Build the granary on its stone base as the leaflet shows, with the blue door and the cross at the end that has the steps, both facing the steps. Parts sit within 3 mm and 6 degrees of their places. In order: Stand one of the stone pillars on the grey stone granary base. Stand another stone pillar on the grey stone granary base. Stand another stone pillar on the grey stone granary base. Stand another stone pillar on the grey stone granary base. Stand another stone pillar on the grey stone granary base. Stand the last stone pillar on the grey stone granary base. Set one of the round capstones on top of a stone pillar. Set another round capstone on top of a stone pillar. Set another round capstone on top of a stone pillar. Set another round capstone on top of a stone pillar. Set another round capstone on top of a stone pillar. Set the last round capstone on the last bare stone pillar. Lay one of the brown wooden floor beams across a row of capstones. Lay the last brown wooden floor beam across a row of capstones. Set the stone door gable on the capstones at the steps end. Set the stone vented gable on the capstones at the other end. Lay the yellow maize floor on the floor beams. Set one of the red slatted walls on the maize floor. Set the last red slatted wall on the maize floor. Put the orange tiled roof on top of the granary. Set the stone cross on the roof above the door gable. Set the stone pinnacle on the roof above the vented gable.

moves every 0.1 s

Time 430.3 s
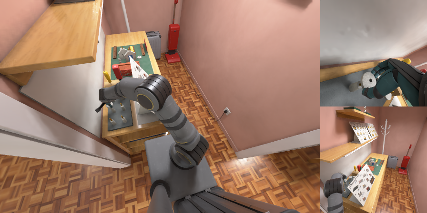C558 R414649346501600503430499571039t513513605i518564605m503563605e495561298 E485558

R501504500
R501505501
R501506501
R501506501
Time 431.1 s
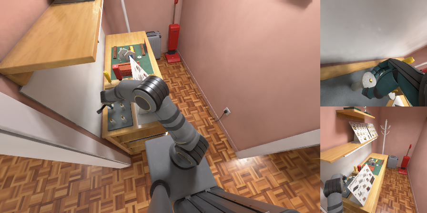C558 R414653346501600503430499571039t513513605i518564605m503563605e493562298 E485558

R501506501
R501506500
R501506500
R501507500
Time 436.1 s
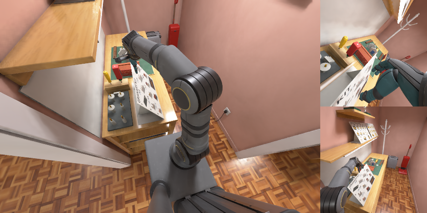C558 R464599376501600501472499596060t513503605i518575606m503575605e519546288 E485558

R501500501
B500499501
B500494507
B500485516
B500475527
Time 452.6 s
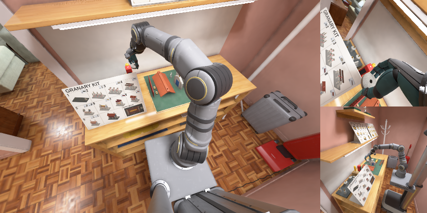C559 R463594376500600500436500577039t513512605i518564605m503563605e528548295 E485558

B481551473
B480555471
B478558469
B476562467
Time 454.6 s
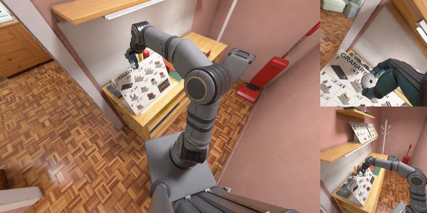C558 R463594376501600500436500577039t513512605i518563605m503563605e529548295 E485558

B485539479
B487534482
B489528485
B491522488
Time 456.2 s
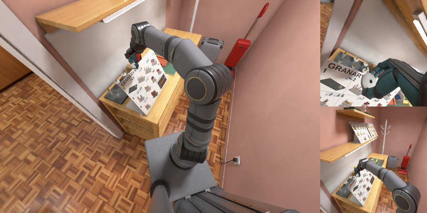C558 R463594376500600500436500577039t513512605i518563605m504563605e530548296 E485558

B506568424
B506571421
B507572420
B507573419
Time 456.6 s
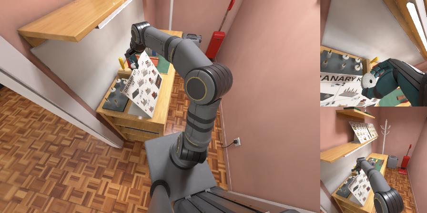C558 R463594376500600500436500576039t513512605i518563605m504563605e531548296 E485558

B507572420
B506570422
B505567425
B505563430
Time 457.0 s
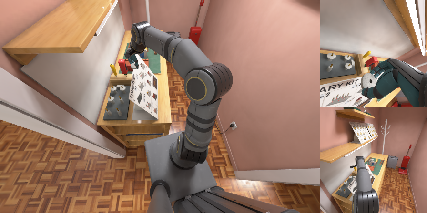C558 R463594376500600500436500577039t513512605i518563605m504563605e528548295 E485558

B504558436
B504551443
B503544451
B502536460
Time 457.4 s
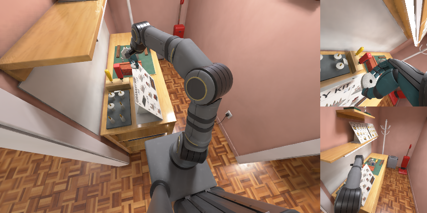C558 R463594376501600500436500577039t513512605i518563605m504563605e529548295 E485558

B501528469
B501519478
B500510489
hold
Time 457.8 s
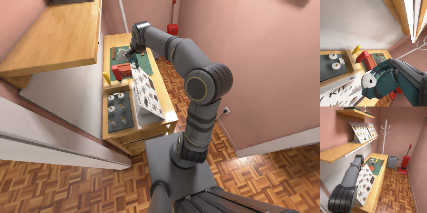C558 R463594376501600500436500577039t513512605i518563605m504563605e529548295 E485558

hold
hold
hold
R491503492500502500500
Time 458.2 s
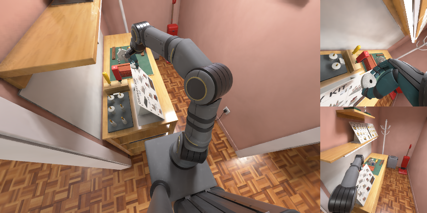C558 R463594376500600500436500577039t513512605i518563605m504563605e528548295 E485558

R481508482500504500500
R469513471500506500500
R461518465500508500500
R458523462500510500500
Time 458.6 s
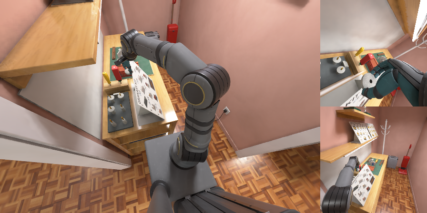C558 R455598369501600500440500580039t513512605i518563605m504563605e525547292 E485558

R457529461500512500500
R460537463500513501500
R463543466500513501500
R469551471500513501500
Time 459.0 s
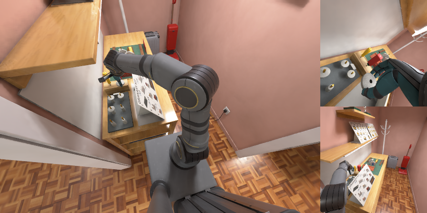C558 R441611356501600500453501588039t513512605i518563605m504563605e520547291 E485558

R474556476500513501500
R479560480500513500500
R482561484500513500500
R486558487500511500500
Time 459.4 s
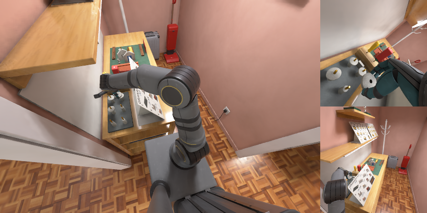C558 R434627350501600499464501593039t513512605i518563605m504563605e512551295 E485558

R490553491501509501500
R494544494501506501500
R498535496501504501500e485512510
R499525498
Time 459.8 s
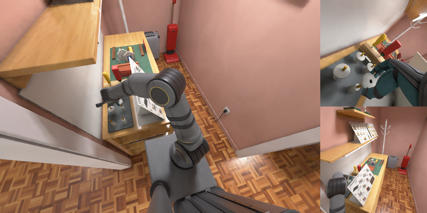C558 R431644347500600500472500596039t513512605i518563605m504563605e504555298 E485558

R501516500500501500500
R501509500
R501504501
R501502501
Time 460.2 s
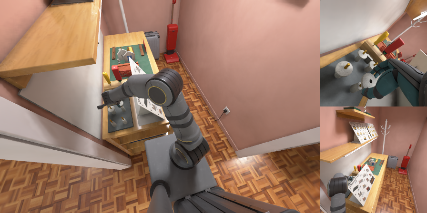C558 R431647347500600500473500596039t513512605i518563605m504563605e503557300 E485558

R501501501
hold
Rt502514498i499493499
hold
hold
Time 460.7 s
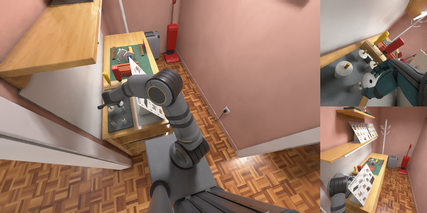C558 R431647347500600500473500596039t514512605i518563605m504563605e503557300 E485558

hold
hold
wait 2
R502499501500500501500
R503499502
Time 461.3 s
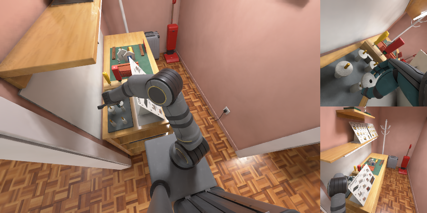C558 R431647347500600500473500596039t514512605i518564605m504563605e503557300 E485558

R503500502500500502500t500513498m500495499
R502501502
R502502501
R501503501
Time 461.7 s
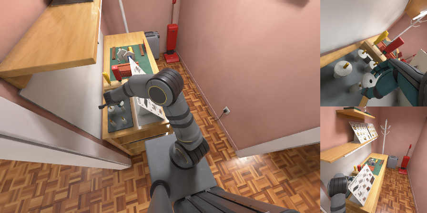C558 R432648348499600500473499596039t514512605i518564605m503563605e503557300 E485558

R501504500
R500504500
R501504500
R501505501t499513498
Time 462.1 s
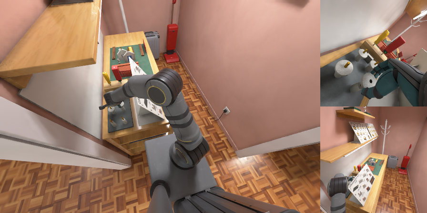C558 R432649348499600500473499596039t514512605i518564605m503563605e503557300 E485558

R501506501
R501506501
R501506501
R501506500
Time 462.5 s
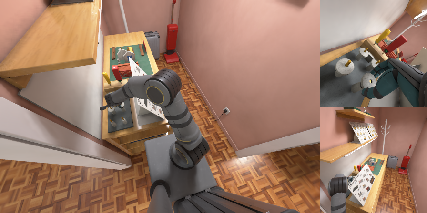C558 R432651348499600500473499596039t513512605i518564605m503563605e502558301 E485558

R501506500
R500507500
R500507500
R500507500
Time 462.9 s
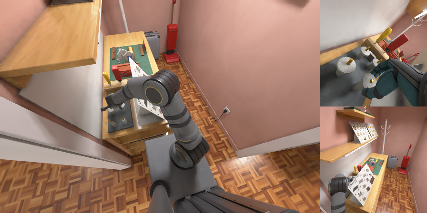C558 R432654348499600500473499596039t513512605i518564605m503563605e501559301 E485558

R501506501
R501506501
R501506501
R501506500
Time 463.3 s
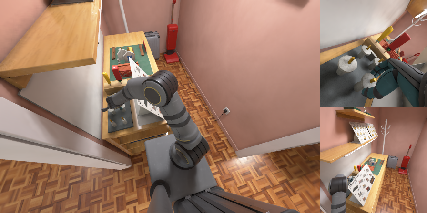C558 R432656348499600500473499596039t513512605i518564605m503563605e500560302 E485558

R501506500
R501507500
hold
R501503501
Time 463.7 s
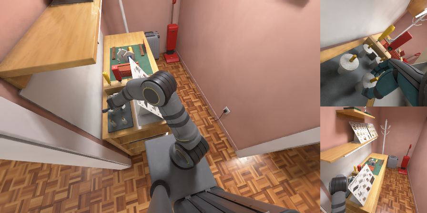C558 R432658348499600500473499596039t513512604i518564605m503563605e499561302 E485558

hold
hold
R501499501
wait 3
R501500500t500511499i500494499m500495499
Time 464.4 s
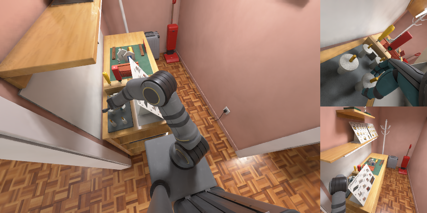C558 R432658348499600500473499596039t513512604i518564605m503563605e499560302 E485558

Rt500505500i500497500m500498500
Rt500499500i500501500m500501500
Rt500499500
Rt500498500i500502500m500502500
Rt500498500i500502500m500502500
Rt500496500i500505500m500505500
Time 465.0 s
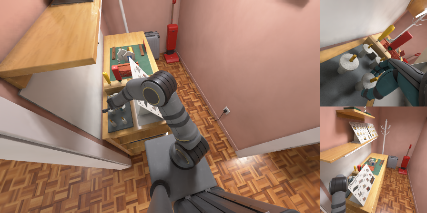C558 R432658348499600500473499596044t513509605i518566606m503566605e499560302 E485558

Rt500493500i500510500m500510500
Rt500495500i500508500
hold
R500499501
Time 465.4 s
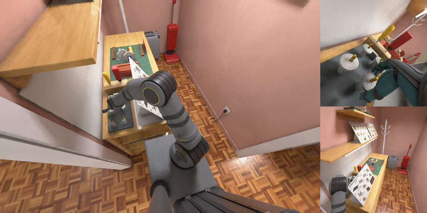C558 R432658348499600500473499596059t513504605i518575606m503575605e499560302 E485558

R501491501
R501480501
R504463503500498500500
R507450504500497500500
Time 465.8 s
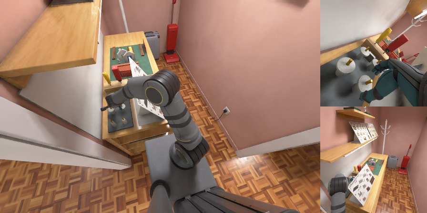C558 R432651348499600500472499596059t513503605i518575606m503575605e501558301 E485558

R512439508500495500500
R517433510500494500500
R521431513500493500500
R525431515499492499500
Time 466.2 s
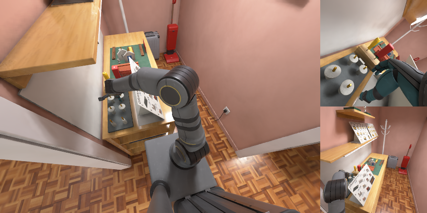C558 R437630351498600500466499594059t513503605i518575606m503575605e511551295 E485558

R527432517499491499500
R529433519500491499500
R534437522500490500500
R539442525500490500500
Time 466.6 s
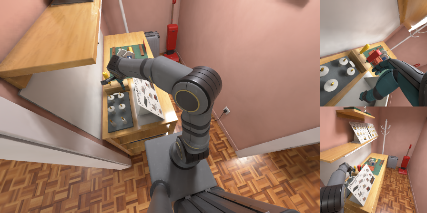C558 R445612357499600500458500591059t513503605i518575606m503575605e520546288 E485558

R547453530500490500500
R553465534500490500500
R558480537500490500500
R561493539500491499500
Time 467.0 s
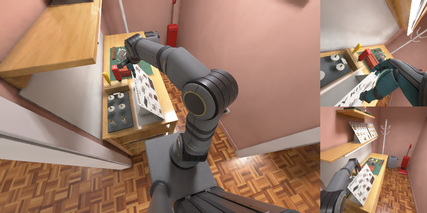C558 R463599368499600500448500585059t513503605i518575606m503575605e525545284 E485558

R563504540500491499500
R563510540500491499500
R562513540500492500500
R561514539500493500500e521508526
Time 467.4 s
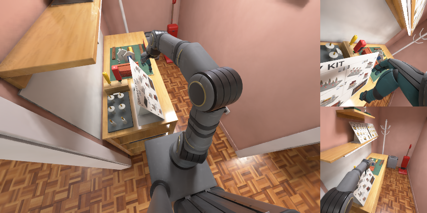C558 R482602381499600499440500580059t513503605i518575606m503575605e529545288 E485558

R556513536500494500500
R549512531500495500500
R535508522
hold
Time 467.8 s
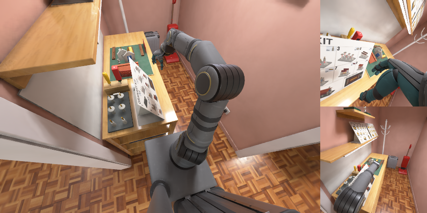C559 R496605389499600499436500577059t513503605i518575606m503575605e535549296 E485558

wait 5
R500500500
hold
hold
R500500500 B500499501
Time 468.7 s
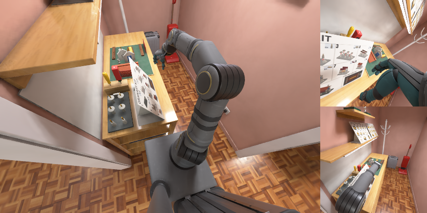C558 R498605390499600499436500577059t513503605i518575606m503575605e536549297 E485558

B500494507
R500500500 B500485517
B499475527
B499466537
